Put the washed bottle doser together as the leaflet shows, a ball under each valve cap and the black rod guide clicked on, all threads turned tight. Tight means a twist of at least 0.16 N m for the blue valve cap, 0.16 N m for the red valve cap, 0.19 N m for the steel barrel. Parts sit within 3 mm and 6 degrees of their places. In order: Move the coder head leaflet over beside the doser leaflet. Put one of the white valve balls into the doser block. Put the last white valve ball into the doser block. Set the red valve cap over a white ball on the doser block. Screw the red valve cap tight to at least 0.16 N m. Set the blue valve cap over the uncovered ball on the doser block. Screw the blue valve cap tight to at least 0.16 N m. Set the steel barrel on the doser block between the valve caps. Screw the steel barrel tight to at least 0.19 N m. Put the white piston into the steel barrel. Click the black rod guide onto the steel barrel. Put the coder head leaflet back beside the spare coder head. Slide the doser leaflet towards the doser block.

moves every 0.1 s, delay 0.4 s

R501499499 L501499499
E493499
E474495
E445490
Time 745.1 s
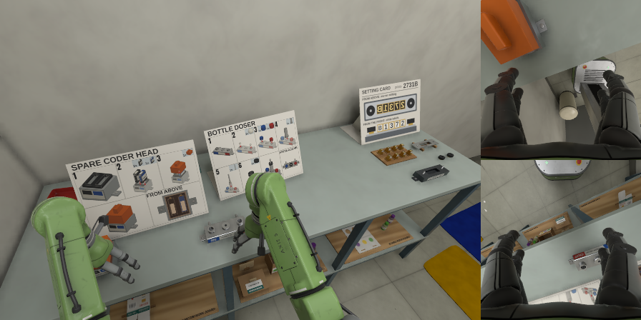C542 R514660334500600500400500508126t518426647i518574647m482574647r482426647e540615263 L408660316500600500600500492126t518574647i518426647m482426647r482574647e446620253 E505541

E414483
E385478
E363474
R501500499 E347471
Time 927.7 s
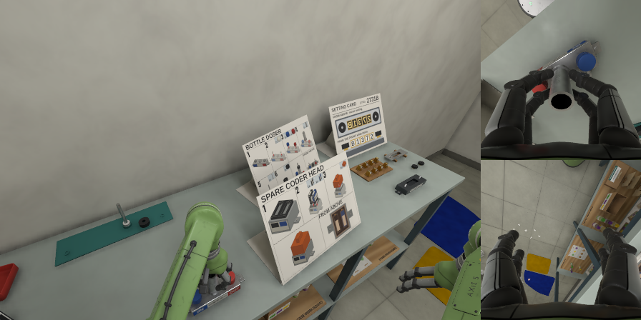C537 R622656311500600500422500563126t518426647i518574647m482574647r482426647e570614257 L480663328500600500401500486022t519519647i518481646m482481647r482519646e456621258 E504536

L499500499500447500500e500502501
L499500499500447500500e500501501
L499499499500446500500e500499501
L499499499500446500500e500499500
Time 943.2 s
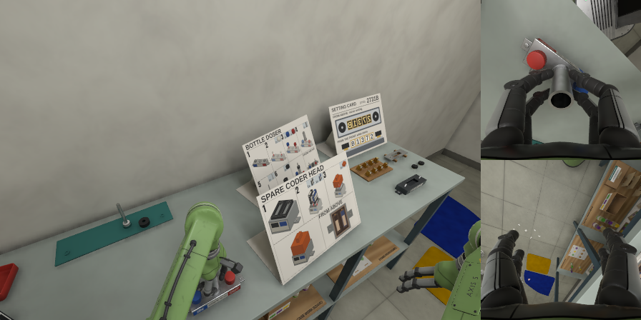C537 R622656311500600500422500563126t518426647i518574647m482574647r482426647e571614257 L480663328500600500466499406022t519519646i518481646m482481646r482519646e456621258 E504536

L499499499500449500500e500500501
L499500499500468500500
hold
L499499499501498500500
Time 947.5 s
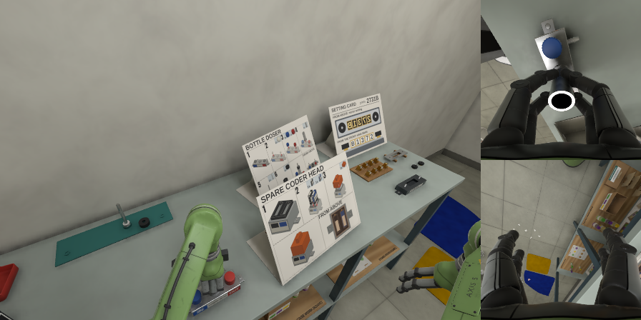C537 R622657311500600500422500563126t518426647i518574647m482574647r482426647e570614257 L480665328500600500490500600001t521506644i518489646m482494645r482509645e456625258 E504536

L498498500500520500500t497498499i500513495m500506497r500491497
L498498500500520500500t497499500i500511496m500504498r500493498
L498498500500520500500t497500501i500510497m500502499r500494498
L498498501501520500500t497502501i500508498m500499500r500496499
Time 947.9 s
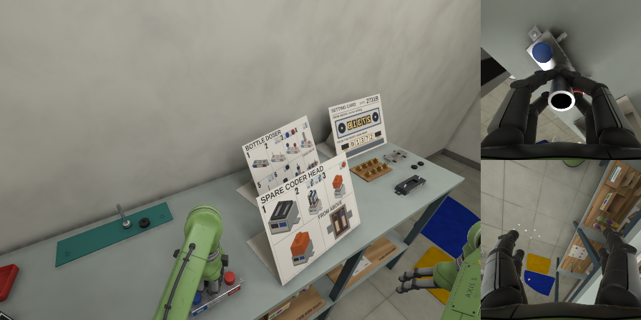C537 R622658311500600500422500563126t518426647i518574647m482574647r482426647e570615257 L480665328500600500517500598000t521504644i518489646m482495644r482509645e456625258 E504536

L498498501501521500500t496503501i500507498m500497501r500497499
L498498501500521500500t496505502i500506498m500496501r500499500
L498498501500520500500t496506502m500494502r500499500
L498498501501519500500i500506498m500493502r500499500
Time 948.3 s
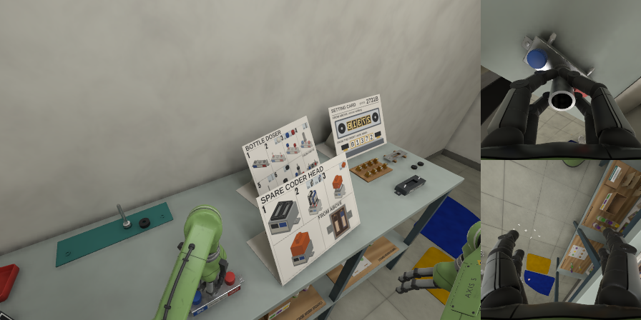C537 R622658311500600500422500563126t518426647i518574647m482574647r482426647e570615258 L480666328500600500548500588000t522502644i518487647m482498644r482509645e456627259 E504536

L498498501501515500500t496505502i500506498m500493502r500499500
L498498501500510500500i500505498r500499499
L498497500500508500500m500491503r500499499
L498497500501507500500t496507503
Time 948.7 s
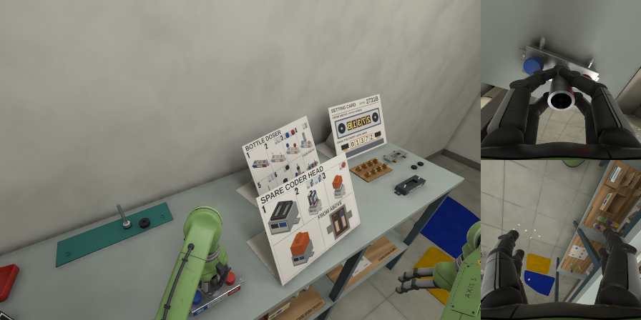C537 R622658311500600500422500563126t518426647i518574647m482574647r482426647e570615258 L480666328500600500571500570001t522503644i518486648m482499643r482511646e456628259 E504536

L498497501501507500500
L498497501500507500500
L498497501500505500500
hold
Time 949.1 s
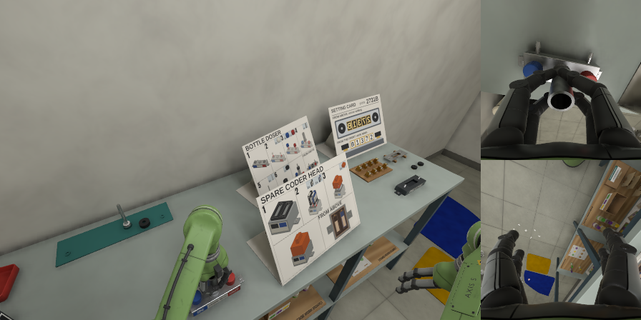C537 R622658311500600500422500563126t518426647i518574647m482574647r482426647e570615257 L480666328500600499579500562000t522502643i518486647m482500643r482513647e456629259 E504536

Li500505499
hold
L499500499500500500500
hold
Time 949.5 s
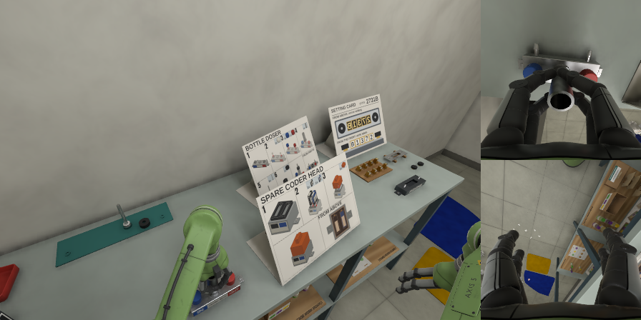C537 R622658311500600500422500563126t518426647i518574647m482574647r482426647e570615258 L480666328500600500583500556001t522502643i518485648m482501642r482513647e456629260 E504536

hold
hold
L499500499500500500500
hold
hold
